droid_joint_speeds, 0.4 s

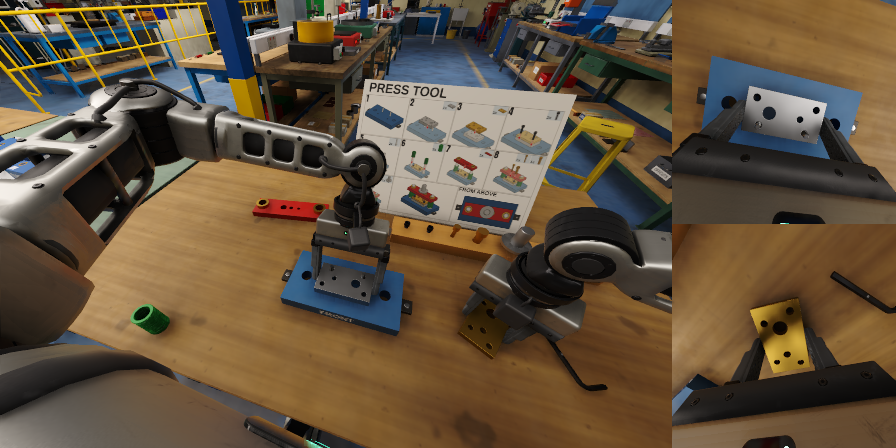R joints 75 52 -87 126 78 -89 -80, 340 -173 13, 0 0 -100, -44 -90 0, 56. L joints 91 30 -100 108 -72 84 78, 323 78 41, -35 -2 -94, -5 100 0, 100. Torso joints 410. Base. Head 19 46. Camera 117 26 404, 66 22 -72, 32 -95 0

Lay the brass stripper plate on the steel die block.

[0.31, -0.36, 0.26, 0.00, 0.45, -0.34, 0.51, 0.59, 0.10, 0.04, 0.07, 0.04, 0.10, 0.09, 0.03, 0.00, 0.000, 0.000, 0.000, 0.000, 0.00, 0.00]
